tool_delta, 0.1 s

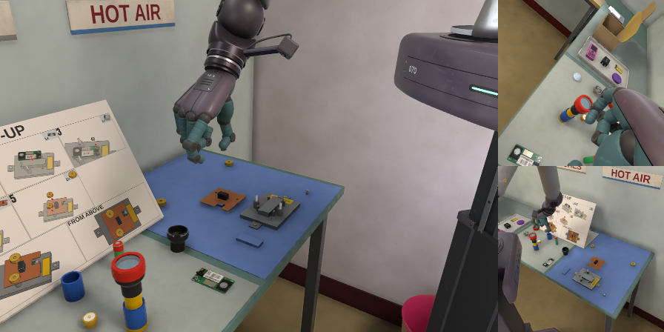R -55 244 560, 1 100 1, -51 2 -86, 30, tips 16 16 107, 16 78 107, 6 43 75, -10 40 66, -21 39 59. Base. Camera 1273, 1 42 91, 100 -2 0

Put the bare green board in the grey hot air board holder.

R502513502500499496501t500500500i500500500m500500500r501500500l501500501 B500500500
